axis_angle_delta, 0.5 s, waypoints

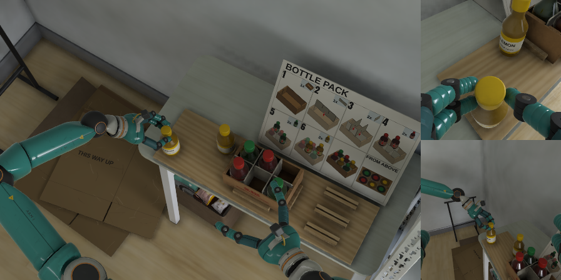R 385 -49 455, 47 85 -24, 88 -48 3, 126, tips 0 -75 146, 12 74 147, -12 74 147. L 578 317 136, 50 -53 -69, -73 -68 -1, 25, tips 0 22 145, 12 -21 147, -12 -21 147. Camera 2 -255 1768, 34 25 -91, 45 -89 -7

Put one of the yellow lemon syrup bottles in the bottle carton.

right position: 0.0 0.0 0.0
left position: 0.0 0.0 1.5; rotation: 0.48 0.41 0.77 0.1; gripper: 0.6; thumb: 0.0 -2.6 -1.2; index: 0.0 2.2 -0.8; middle: 0.0 2.0 -0.8
